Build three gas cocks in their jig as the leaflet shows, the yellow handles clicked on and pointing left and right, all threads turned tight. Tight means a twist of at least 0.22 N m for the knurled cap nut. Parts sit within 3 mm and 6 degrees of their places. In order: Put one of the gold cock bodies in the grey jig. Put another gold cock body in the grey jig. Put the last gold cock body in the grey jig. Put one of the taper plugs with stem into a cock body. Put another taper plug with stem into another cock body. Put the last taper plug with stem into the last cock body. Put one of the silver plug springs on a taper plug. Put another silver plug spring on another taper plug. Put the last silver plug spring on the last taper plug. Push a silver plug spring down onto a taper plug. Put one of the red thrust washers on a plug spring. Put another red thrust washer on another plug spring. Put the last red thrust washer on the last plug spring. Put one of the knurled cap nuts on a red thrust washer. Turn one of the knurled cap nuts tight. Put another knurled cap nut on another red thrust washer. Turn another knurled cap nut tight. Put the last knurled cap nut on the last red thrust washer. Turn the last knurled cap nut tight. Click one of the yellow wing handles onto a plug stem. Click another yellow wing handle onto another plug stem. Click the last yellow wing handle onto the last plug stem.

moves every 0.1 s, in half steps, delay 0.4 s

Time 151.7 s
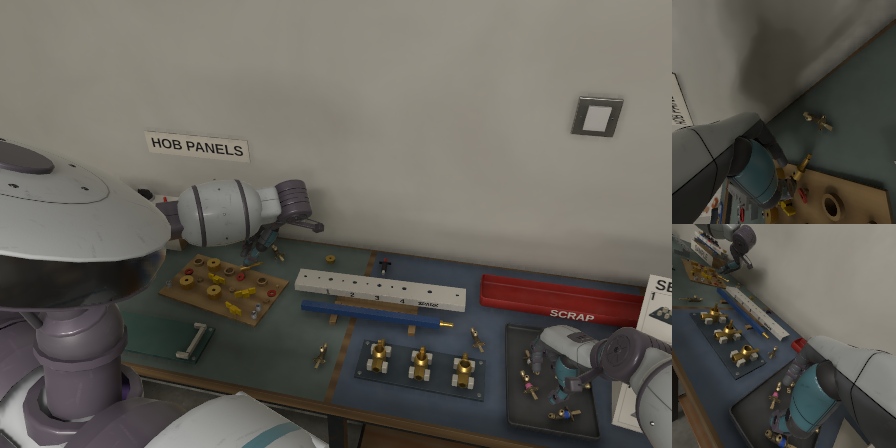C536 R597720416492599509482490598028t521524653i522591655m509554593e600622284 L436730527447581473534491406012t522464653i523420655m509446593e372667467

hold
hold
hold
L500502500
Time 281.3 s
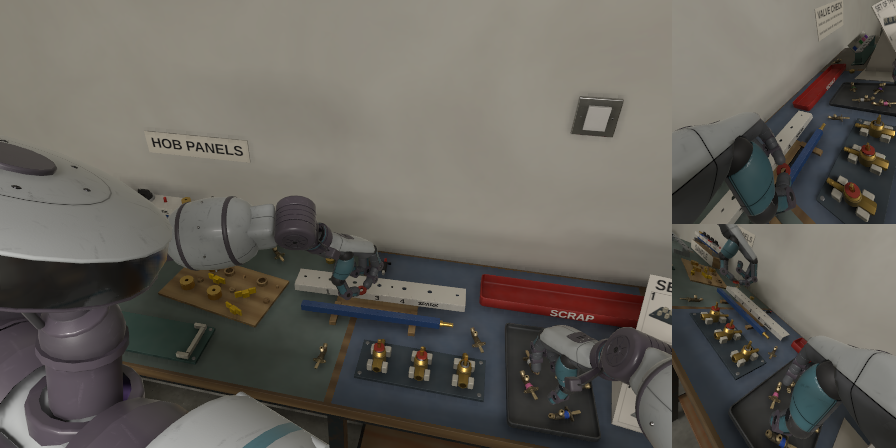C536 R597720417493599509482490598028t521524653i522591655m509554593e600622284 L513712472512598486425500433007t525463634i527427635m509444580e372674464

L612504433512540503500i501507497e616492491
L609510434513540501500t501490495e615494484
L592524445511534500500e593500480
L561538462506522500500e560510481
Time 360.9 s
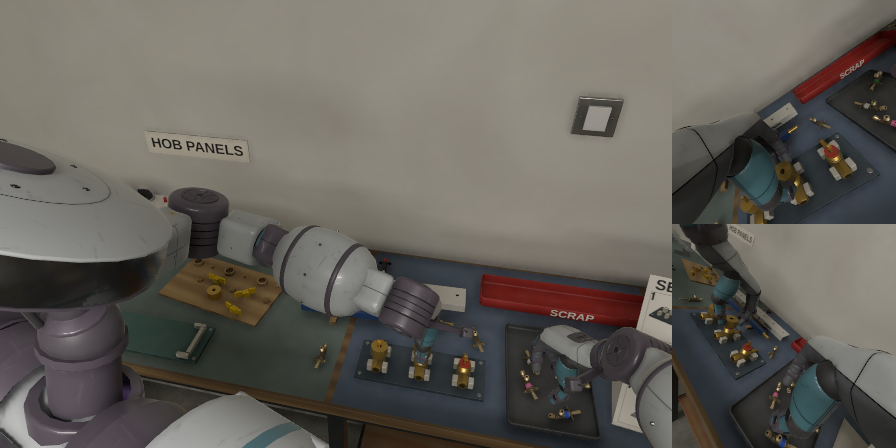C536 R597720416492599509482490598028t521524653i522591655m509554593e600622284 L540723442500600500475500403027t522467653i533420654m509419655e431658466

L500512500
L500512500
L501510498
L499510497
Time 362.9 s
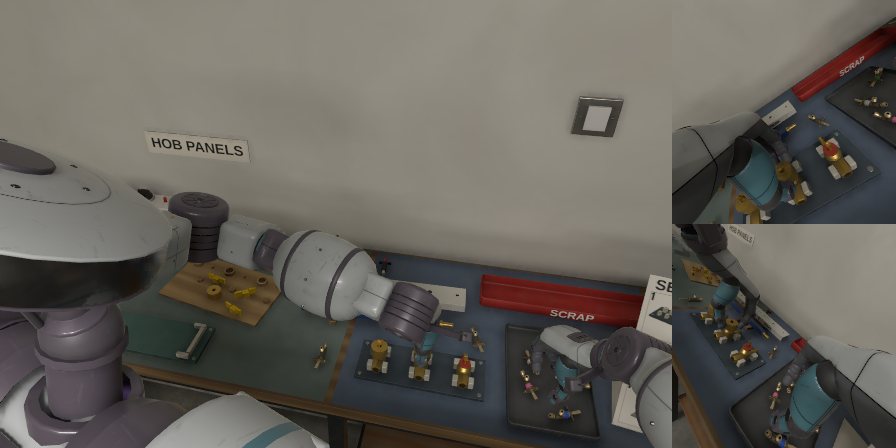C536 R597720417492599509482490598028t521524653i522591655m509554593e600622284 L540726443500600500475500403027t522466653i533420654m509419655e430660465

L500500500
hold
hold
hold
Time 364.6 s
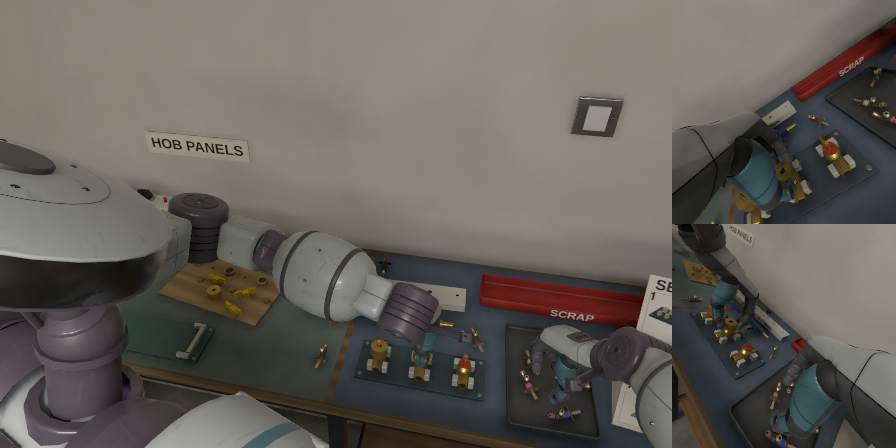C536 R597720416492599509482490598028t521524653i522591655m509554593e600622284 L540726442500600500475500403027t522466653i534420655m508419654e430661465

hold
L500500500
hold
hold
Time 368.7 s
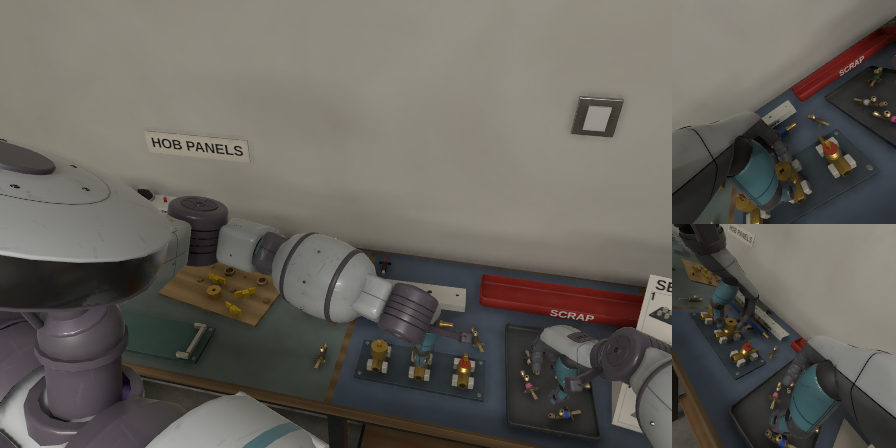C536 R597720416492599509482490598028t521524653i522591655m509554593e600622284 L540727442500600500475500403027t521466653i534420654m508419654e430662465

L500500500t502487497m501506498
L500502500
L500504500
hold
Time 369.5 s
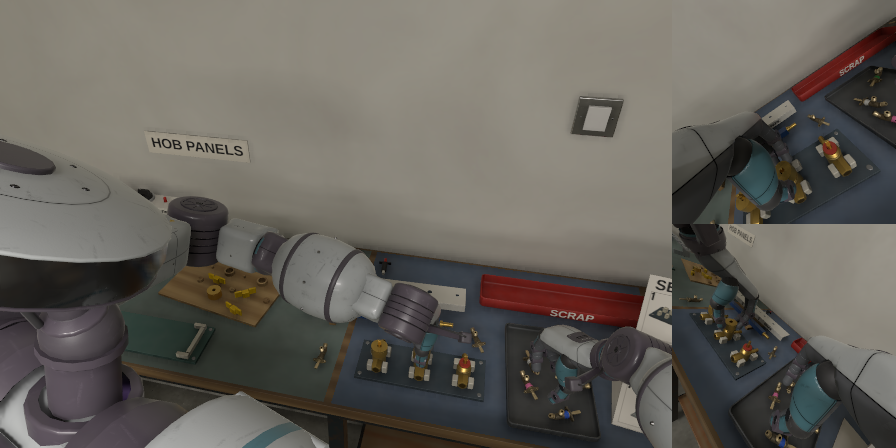C536 R597720416492599509482490598028t521524653i522591655m509554593e600622284 L540727442500600500475500403027t522466653i534420654m509419654e430662465

hold
hold
L500502500
hold
L500500500
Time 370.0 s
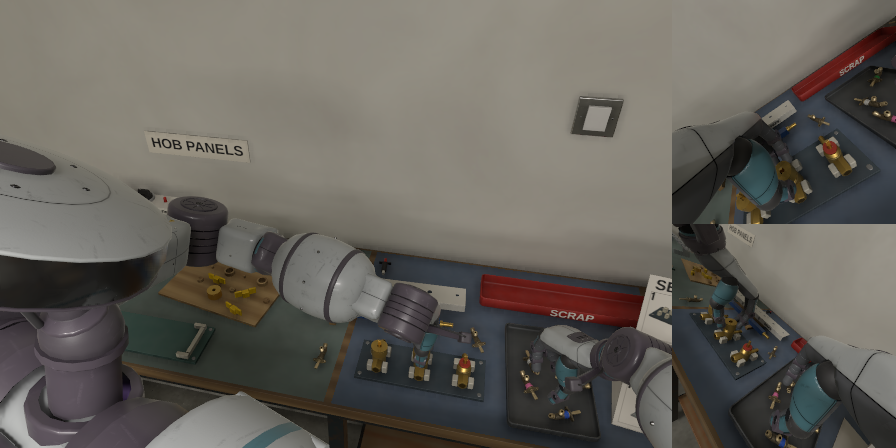C536 R597720416492599509482490598028t521524653i522591655m509554593e600622284 L540727442500600500475500403027t522466653i534420654m509419654e430662465

L499498502
hold
L502496501
L504496500
hold
L501502498
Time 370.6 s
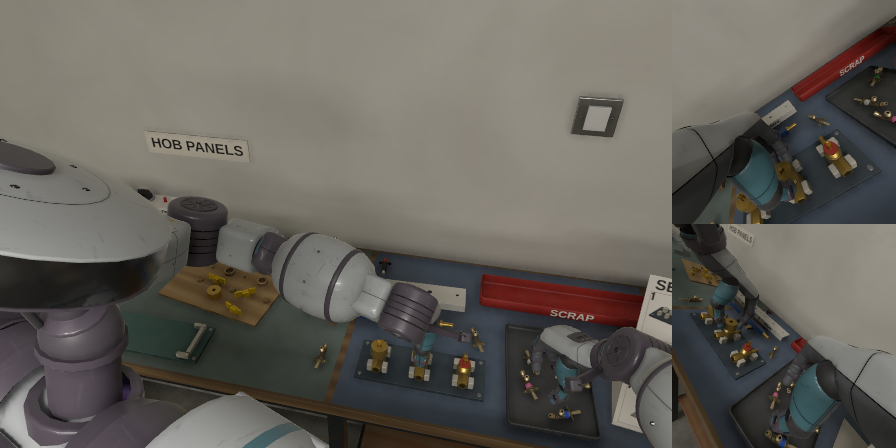C536 R597720416492599509482490598028t521524653i522591655m509554593e600622284 L540726442500600500475500403027t522466653i534420654m509419654e430662465

hold
L500504500
hold
L500502500
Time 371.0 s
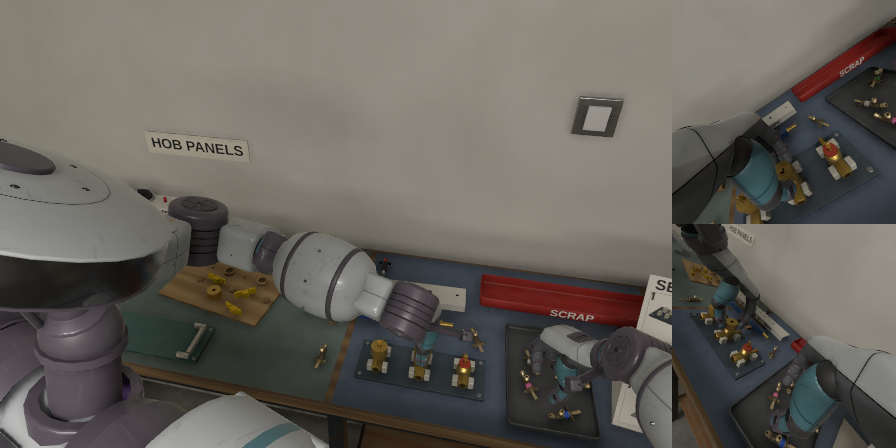C536 R597720416492599509482490598028t521524653i522591655m509554593e600622284 L540726443500600500475500403027t522466653i534420654m509419654e430662465

L501504498
L500502500
L499498497
L500500496t500487497m500506499
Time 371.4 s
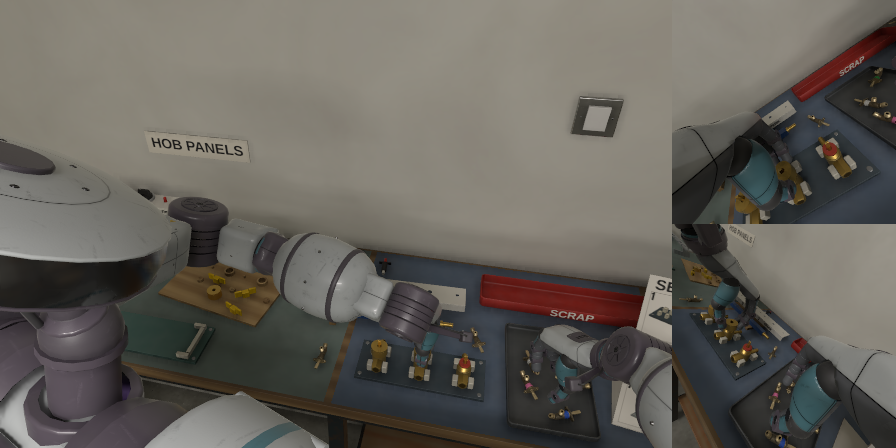C536 R597720416492599509482490598028t521524653i522591655m509554593e600622284 L540727442500600500475500403027t522466653i534420654m509419654e430662465

L502498496
L499496497
hold
L500498500
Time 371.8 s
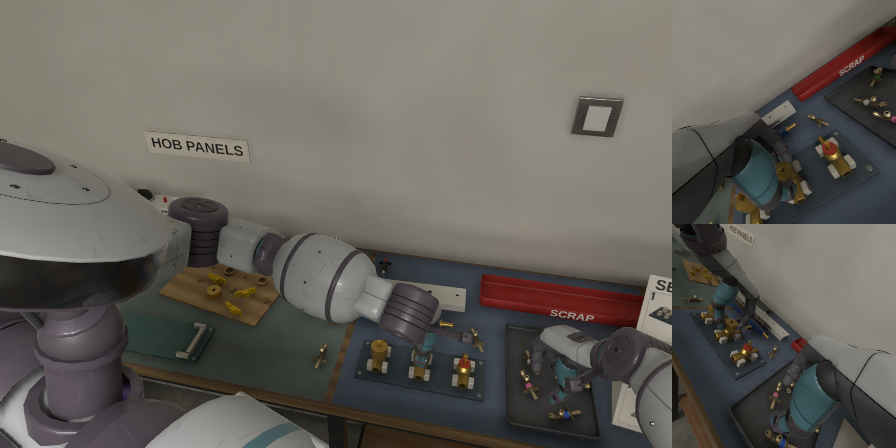C536 R597720416492599509482490598028t521524653i522591655m509554593e600622284 L540727442500600500475500403027t522466653i534420655m509419654e430662465

L501502503
hold
L500504500
hold
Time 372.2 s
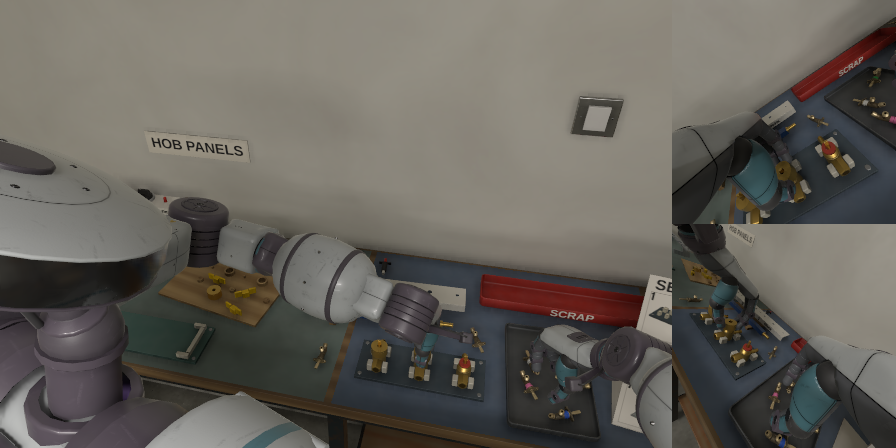C536 R597720416492599509482490598028t521524653i522591655m509554593e600622284 L540726442500600500475500403027t522466653i534420655m509418655e430662465

L499504497
L499502497
L497500497
L498498499
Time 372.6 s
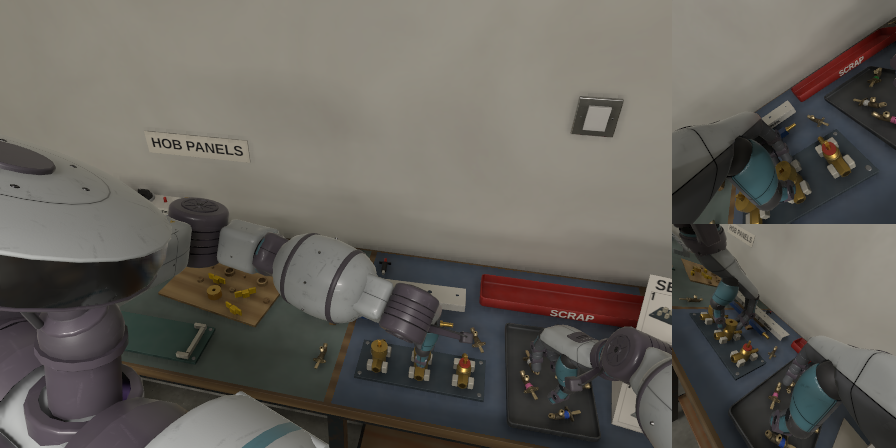C536 R597720416492599509482490598028t521524653i522591655m509554593e600622284 L540727442500600500475500403027t521466653i534420655m509418655e430663465

L499500502
hold
L499502502
L500504500
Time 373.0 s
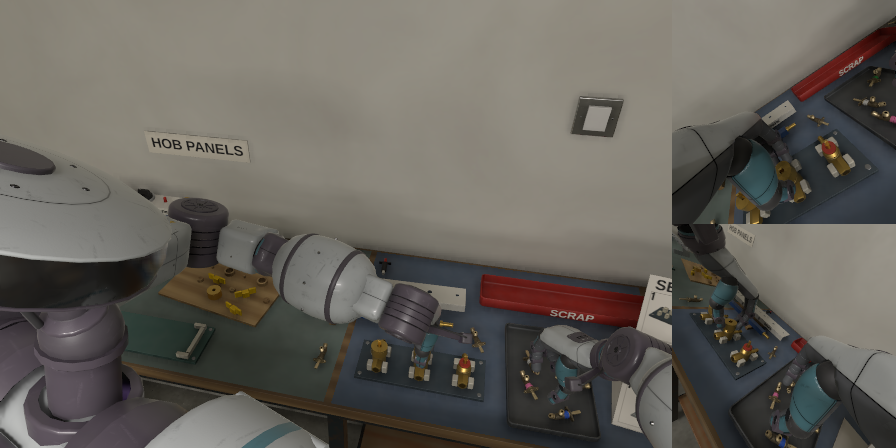C536 R597720416492599509482490598028t521524653i522591655m509554593e600622284 L540726442500600500475500403027t521466653i534420655m509418655e430663465

L498504499
L496502498
L496500498
L497498501
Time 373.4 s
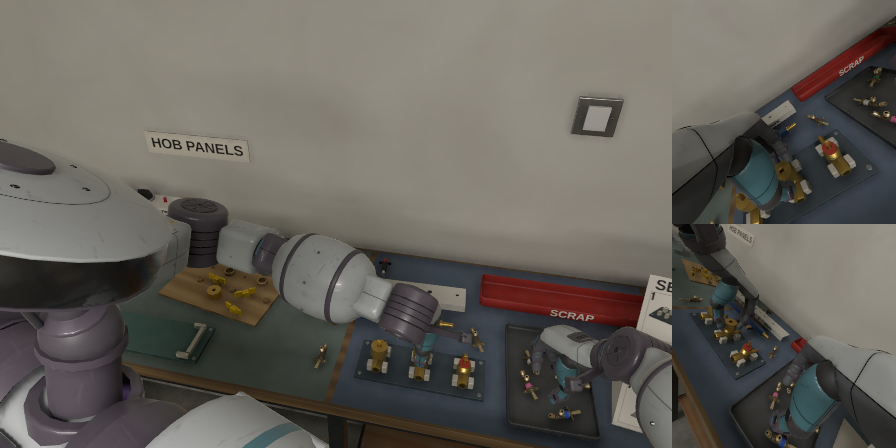C536 R597720416492599509482490598028t521524653i522591655m509554593e600622284 L540726442500600500475500403027t522466653i534420655m509418655e430663465

L499500502
hold
L500502500
L500504500
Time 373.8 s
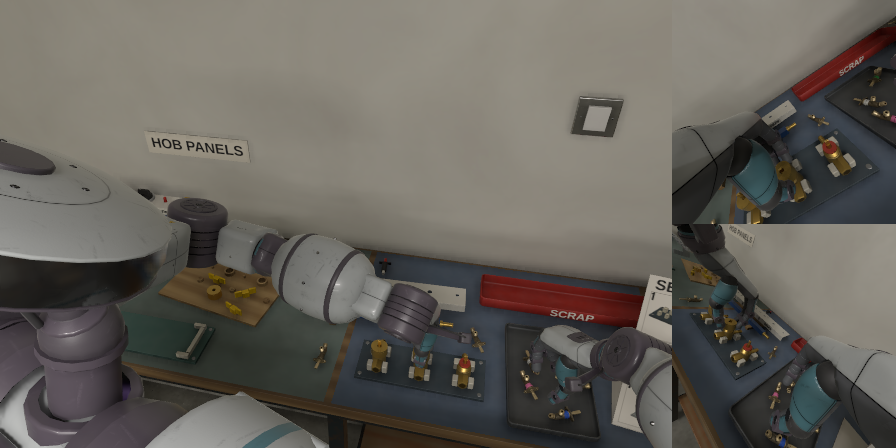C536 R597720416492599509482490598028t521524653i522591655m509554593e600622284 L540726442500600500475500403027t522466653i534420655m509418655e429663465

hold
L498502499
L496500500
L499498502
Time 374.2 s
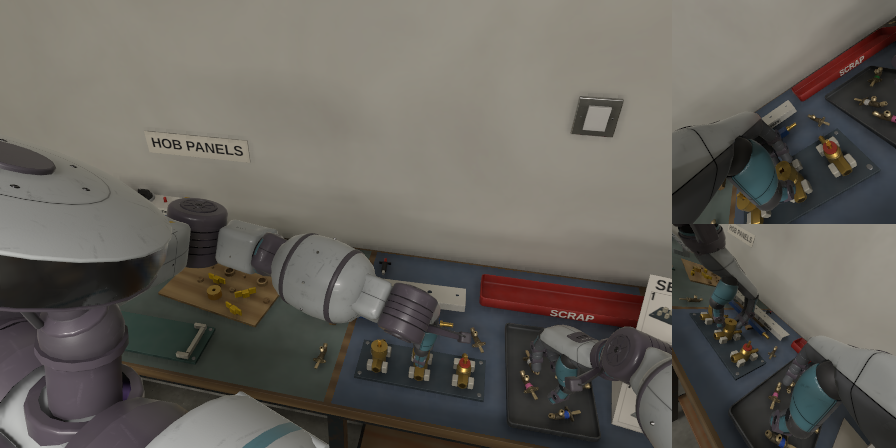C536 R597720416492599509482490598028t521524653i522591655m509554593e600622284 L540726442500600500475500403027t522466653i534420655m509418655e429663465

L502500501
L502502501
hold
L500502500
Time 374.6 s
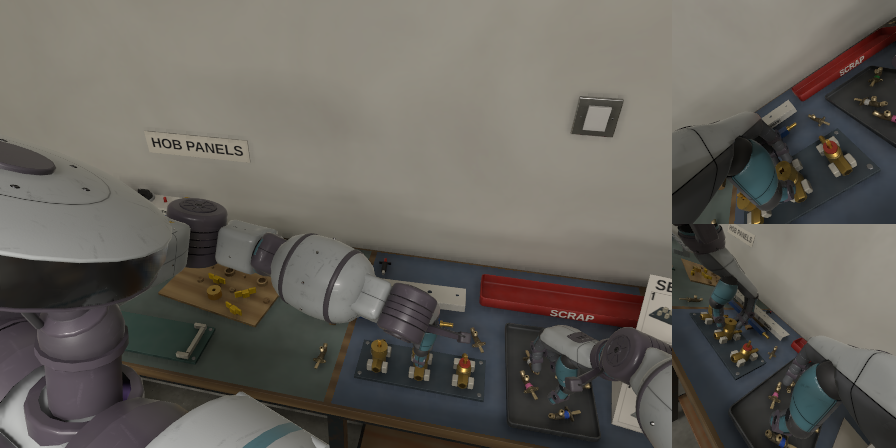C536 R597720416492599509482490598028t521524653i522591655m509554593e600622284 L539726442500600500475500403027t522466653i534420655m509418655e429663465

L498504499
L497502501
L498498504
L502500501
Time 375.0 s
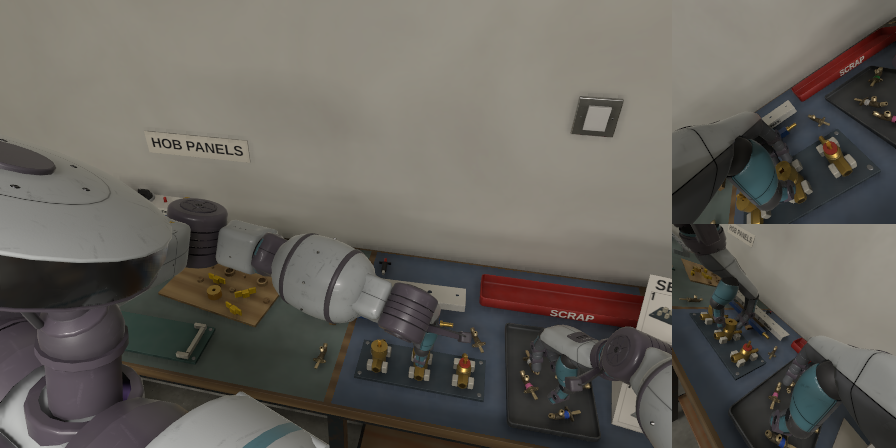C536 R597720416492599509482490598028t521524653i522591655m509554593e600622284 L540726442500600500475500403027t522466653i534420655m509418655e429663465

hold
L501502498
Lt502487498
L500502500
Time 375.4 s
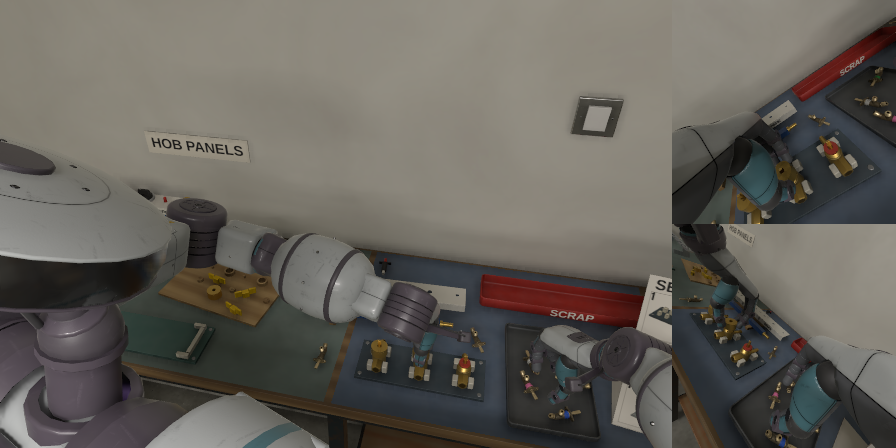C536 R597720416492599509482490598028t521524653i522591655m509554593e600622284 L540726443500600500475500403027t521466653i534420655m509418655e429663465

L500502500
L500504500
hold
L500502500
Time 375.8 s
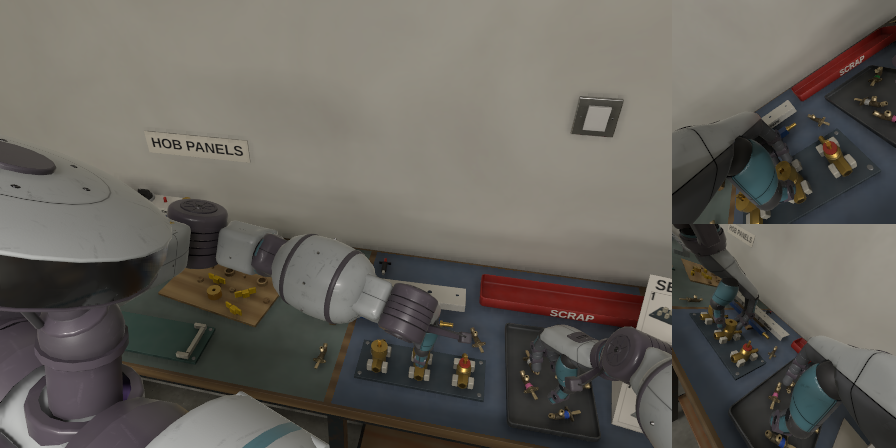C536 R597720416492599509482490598028t521524653i522591655m509554593e600622284 L540727442500600500475500403027t522466653i534420655m509419655e429663465

L500502500
L500504500
L500504500
hold
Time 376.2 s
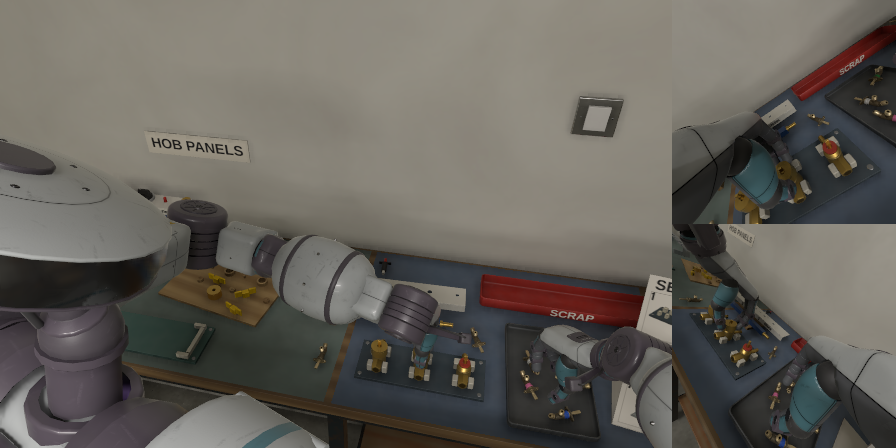C536 R597720416492599509482490598028t521524653i522591655m509554593e600622284 L540727442500600500475500403027t522466653i534420655m509419655e429664464

L498504499
hold
L500504500499500502500
hold
L500502500
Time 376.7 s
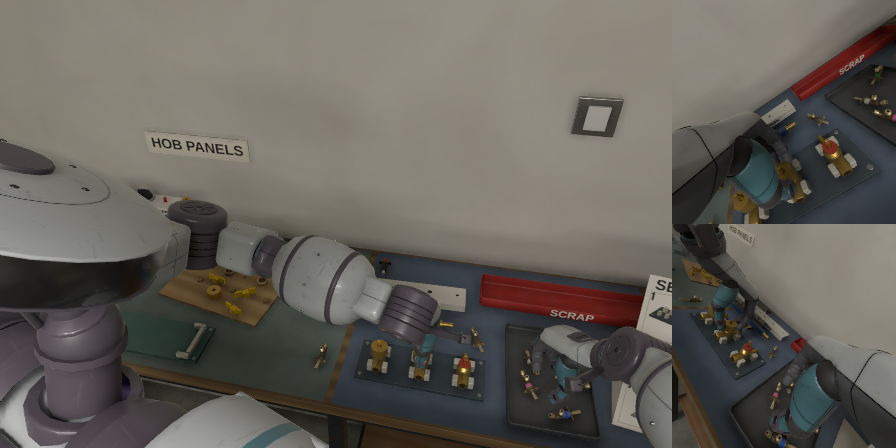C536 R597720416492599509482490598028t521524653i522591655m509554593e600622284 L540728442500600500475500403027t522466653i534420655m509419655e429664464

hold
hold
hold
hold
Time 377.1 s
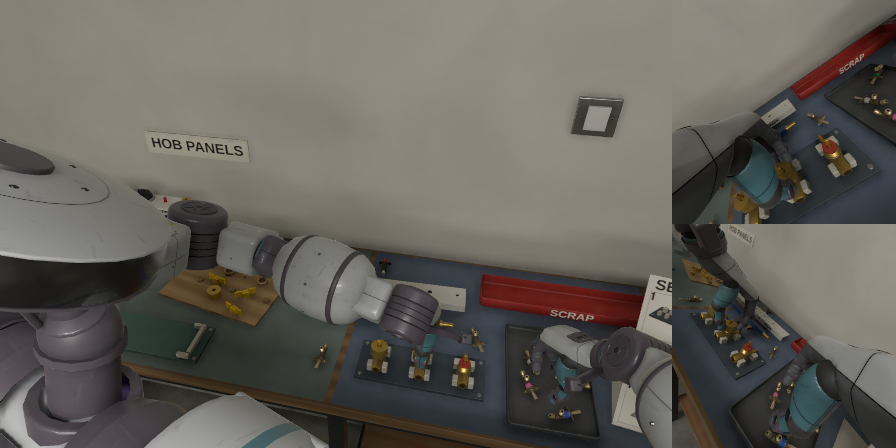C536 R597720416492599509482490598028t521524653i522591655m509554593e600622284 L540728442499600499475499403027t522466653i534420655m509419655e430664464

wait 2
L500498500
hold
L501498498
L498496499t500487497
hold
L497498501
hold
L500502500
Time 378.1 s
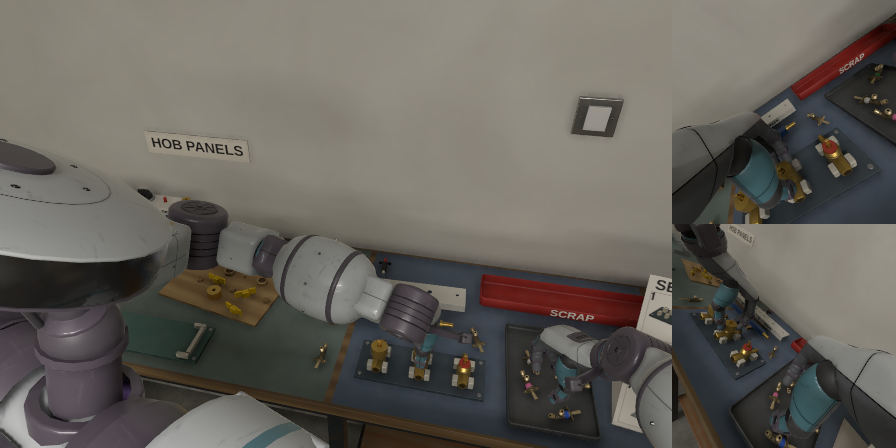C536 R597720417492599509482490598028t521524653i522591655m509554593e600622284 L540728442499600499475499403027t522466653i534420655m509419655e430664464

L500504500
L500506500
L498506499
hold
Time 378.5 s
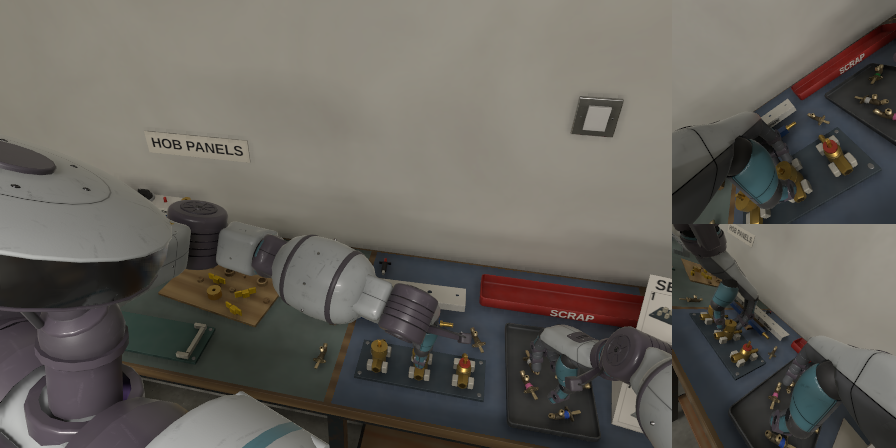C536 R597720417492599509482490598028t521524653i522591655m509554593e600622284 L540727442499600499475499403027t522466653i534420655m509419655e429664464

L497502501
L499500502
hold
L500502500
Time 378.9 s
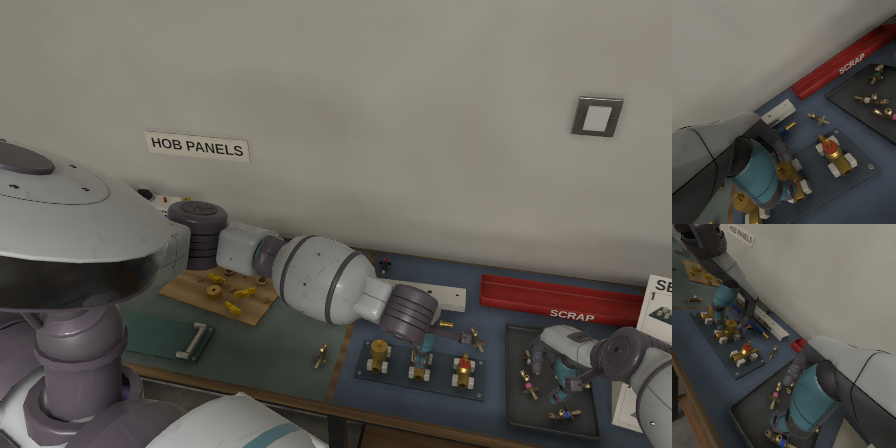C536 R597720416492599509482490598028t521524653i522591655m509554593e600622284 L540728442500600500475499403027t522466653i534420655m509419655e429664464

hold
L500504500
hold
L502502501
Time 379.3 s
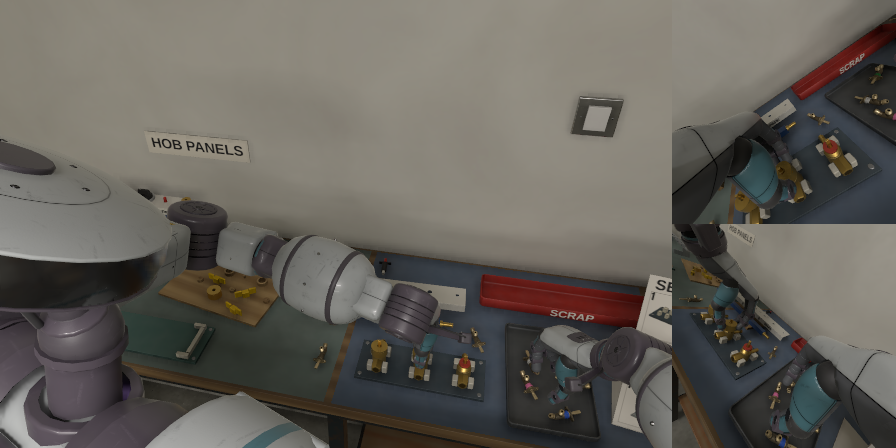C536 R597720416492599509482490598028t521524653i522591655m509554593e600622284 L540728443499600499475499403027t522466653i534420655m509419655e429664464

L502500501
L500500500
hold
hold
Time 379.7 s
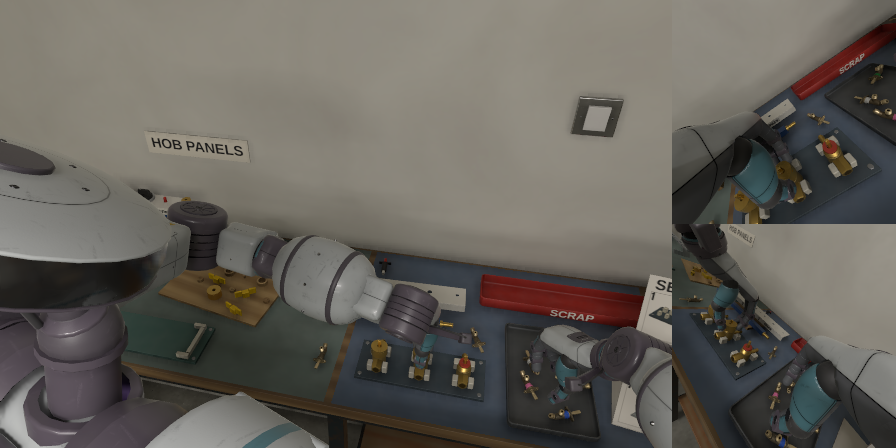C536 R597720416492599509482490598028t521524653i522591655m509554593e600622284 L540728443500600499475499403027t522466653i534420655m509419655e429664464

L500502500
L500504500
L502502501
hold
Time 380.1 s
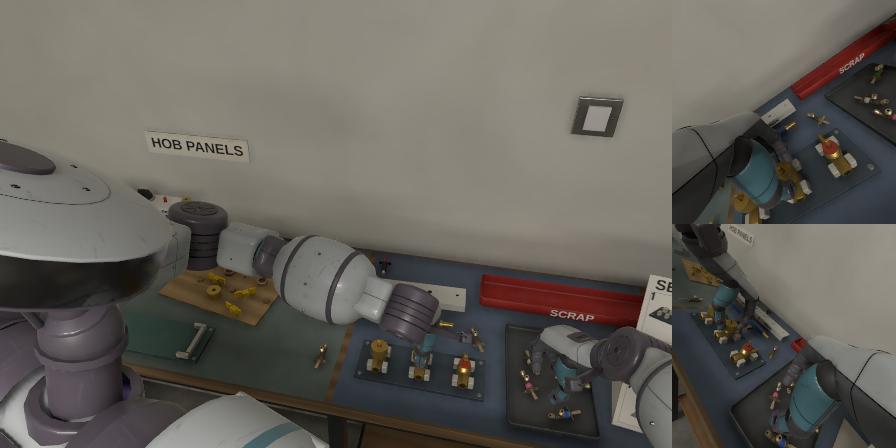C536 R597720416492599509482490598028t521524653i522591655m509554593e600622284 L540728443499600499475499403027t522466653i534420655m509419655e429664464

L503500499
L502498496
L501498498
L501496498
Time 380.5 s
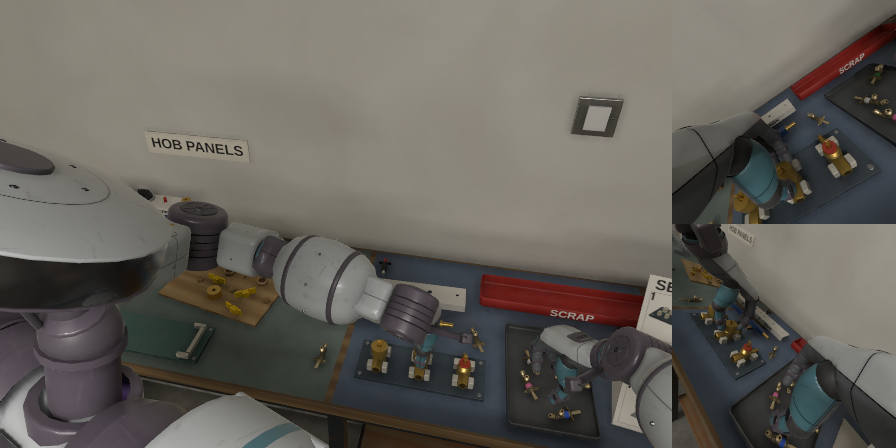C536 R597720416492599509482490598028t521524653i522591655m509554593e600622284 L540728443499600499475499403027t522466653i534420655m509419655e430664464

L499496497
hold
L501500498
L501502498
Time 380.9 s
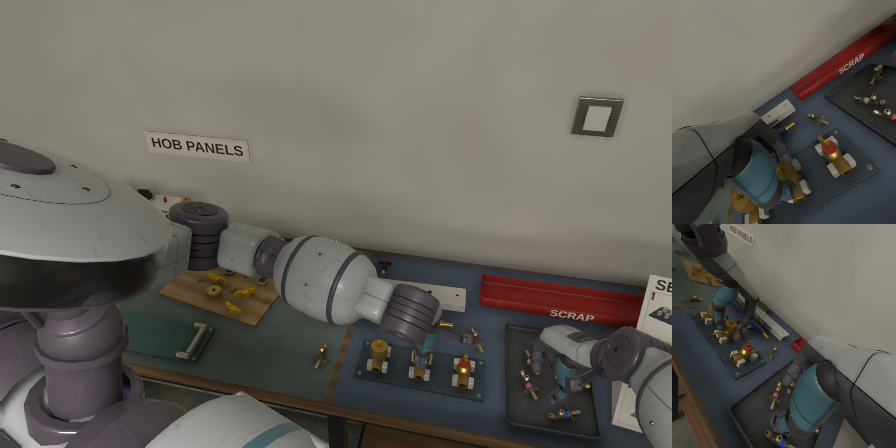C536 R597720417492599509482490598028t521524653i522591655m509554593e600622284 L540728442499600499475499403027t522466653i534420655m509419655e430664464

L501504498
L500506500
L500506500
L500506500
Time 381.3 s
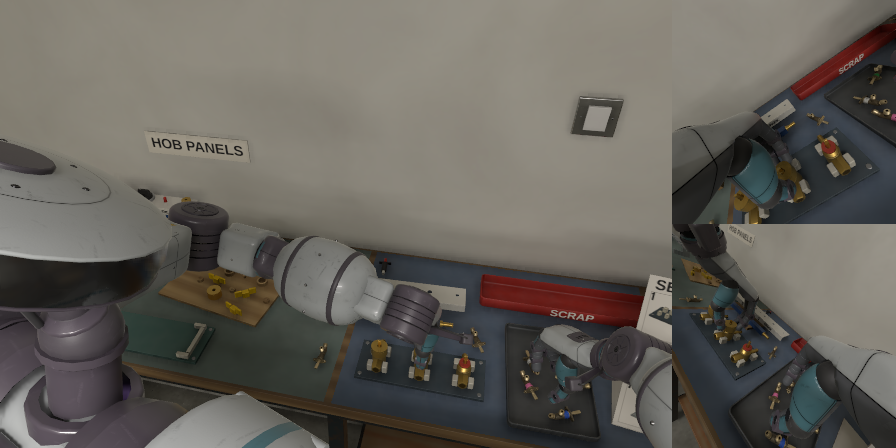C536 R597719417492599509482490598028t521524653i522591655m509554593e600622284 L540728442499600499475499403027t522466653i534420655m509419655e430664464

hold
L500504500
hold
L500502500
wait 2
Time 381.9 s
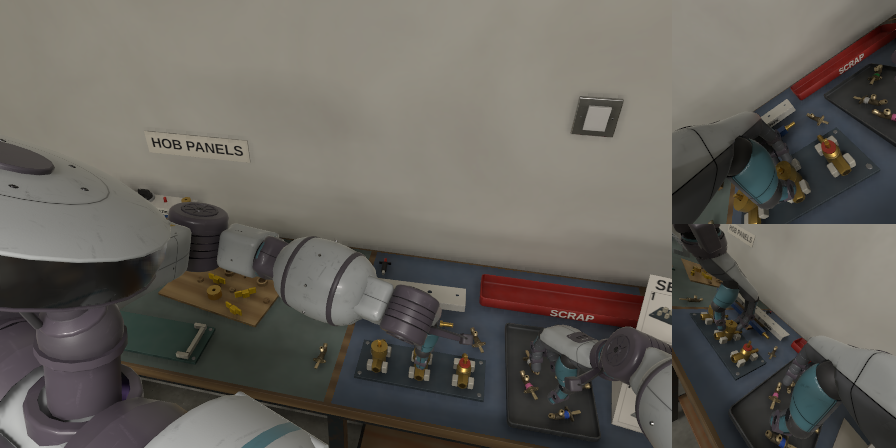C536 R597720416492599509482490598028t521524653i522591655m509554593e600622284 L540728442499600499475499403027t522466653i534420655m509419655e430665464

L498502499
L496500498
L500498500
L502500501
L502502501
L500502500
L498504499
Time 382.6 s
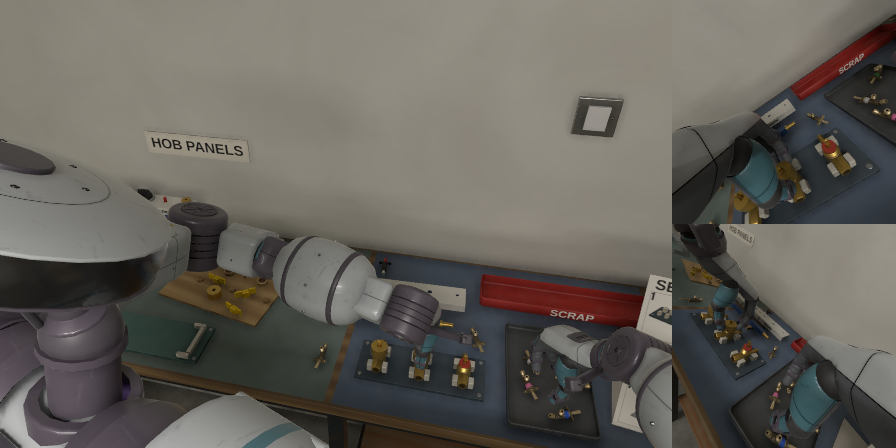C536 R597720416492599509482490598028t521524653i522591655m509554593e600622284 L540728442499600499475499403027t522466653i534420655m509419655e429665464

hold
L496500498
L496500500
L499500502
hold
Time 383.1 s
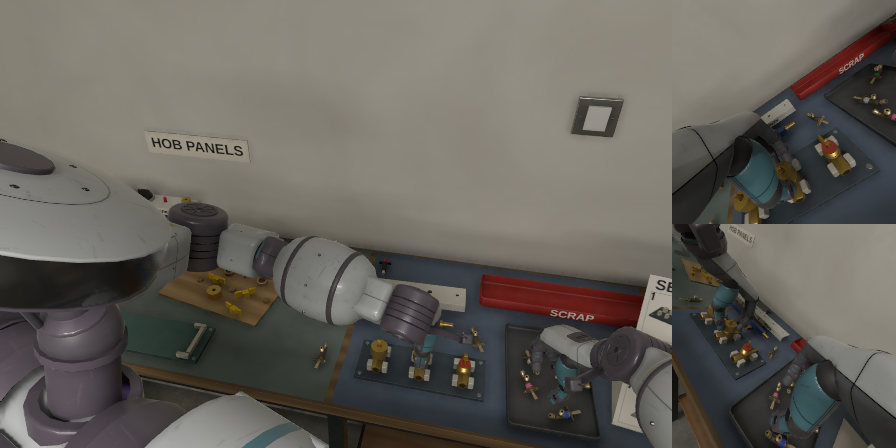C536 R597720416492599509482490598028t521524653i522591655m509554593e600622284 L540728442499600499475499403027t522466653i534420655m509419655e430665464

L500502500
hold
L499504502
L497504501
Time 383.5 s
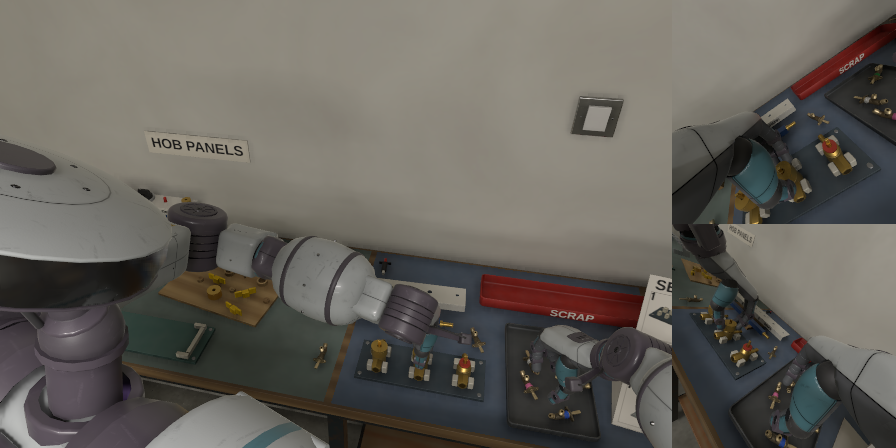C536 R597720416492599509482490598028t521524653i522591655m509554593e600622284 L540728442499600499475499403027t522466653i534420655m509419655e429665464

L497500503
L499500502
hold
hold
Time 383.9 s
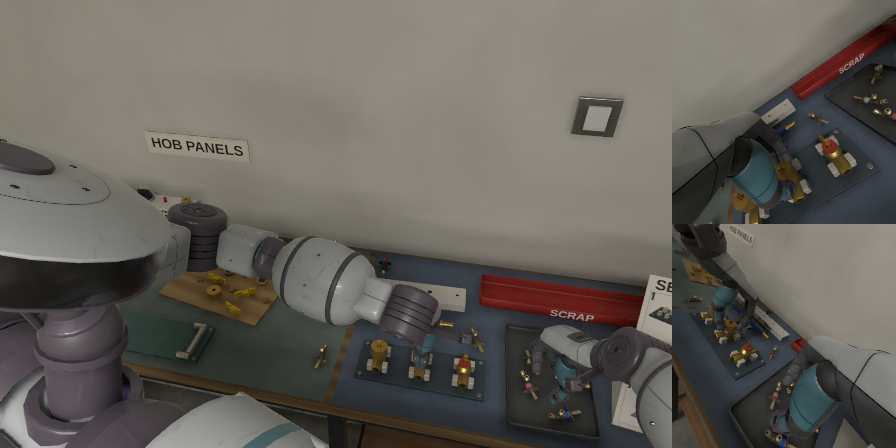C536 R597720416492599509482490598028t521524653i522591655m509554593e600622284 L540728442500600499475499403027t522466653i534420655m509419655e429665464

L500502500
hold
L497502501
L498500504
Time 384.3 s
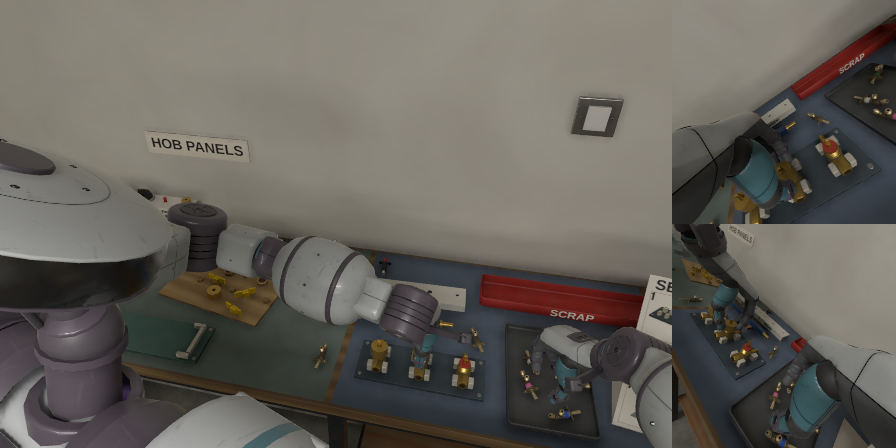C536 R597720416492599509482490598028t521524653i522591655m509554593e600622284 L540728442499600499475499403027t522466653i534420655m509419655e429665464

L500500504
L499500502
hold
hold
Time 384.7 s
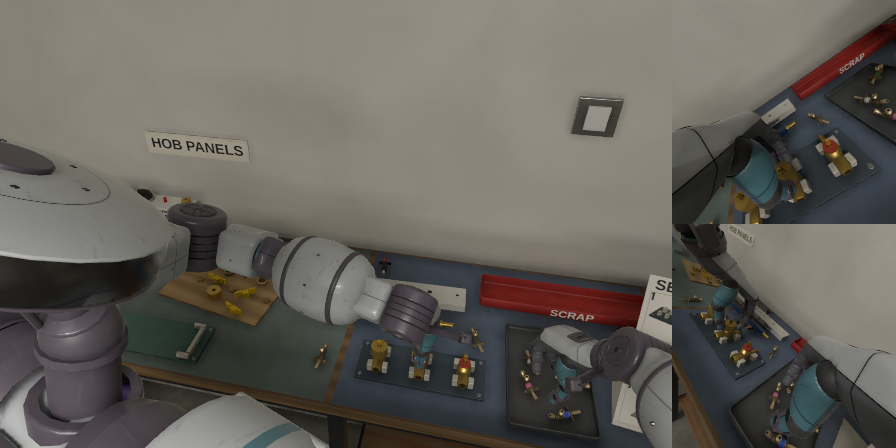C536 R597720416492599509482490598028t521524653i522591655m509554593e600622284 L540728442499600499475499403027t522466653i534420655m509419655e429665464

L500500500502516501500
L500500500502538501500t500485495m499507497
L500502500500572500500t500484495e440464531
L498502499500600500500
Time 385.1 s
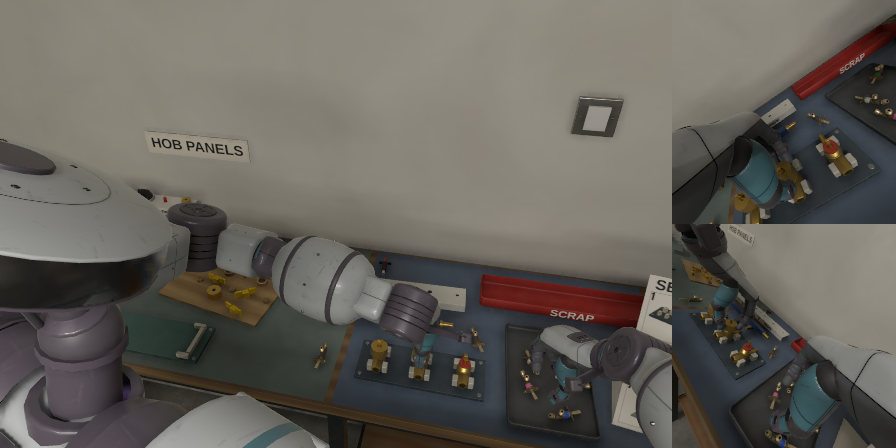C536 R597720416492599509482490598028t521524653i522591655m509554593e600622284 L540728443499600499475499403027t522466653i534420655m509419655e429665464

L496500500498610499500i499508498e414446536
L497502501498608499500
L499502502498596499500e450442523
L498502499496582498500
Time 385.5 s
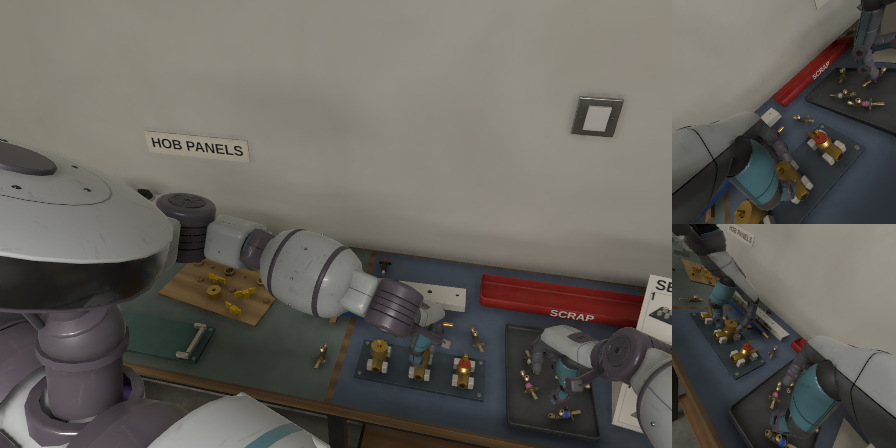C536 R597720416492599509482490598028t521524653i522591655m509554593e600622284 L540728442498600500443499418027t522466653i534420655m508419654e423661467

L500502500496574498500e492442514
L500504500498568499500e511432511
L499502502498562499500
L499502502497556501500
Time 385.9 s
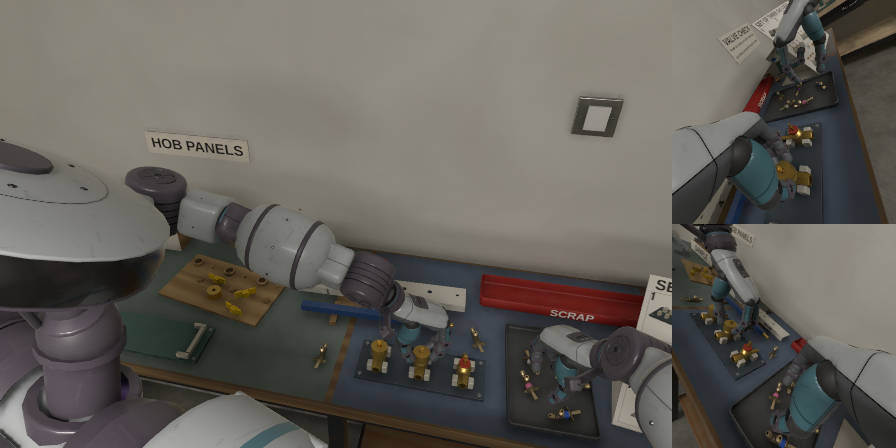C536 R597720416492599509482490598028t521524653i522591655m509554593e600622284 L540728442499600502403499477026t522465653i534419655m508418654e410650473

L501504503497554501500
L501504503499554502500e521512496
L502502501499558502500
L502502501499562502500e531536489
